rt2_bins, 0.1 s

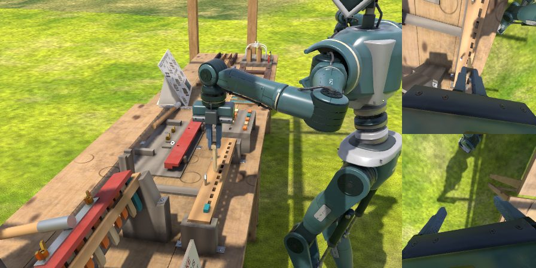R 266 -381 267, -1 0 -100, 64 77 -1, 110. L 208 564 237, 0 -1 -100, -87 -50 0, 13. Base. Camera -401 1260 703, 62 -66 -43, -73 -68 -3

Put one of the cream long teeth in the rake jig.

0 128 128 128 128 128 128 0 117 146 123 128 128 128 239 128 128 128
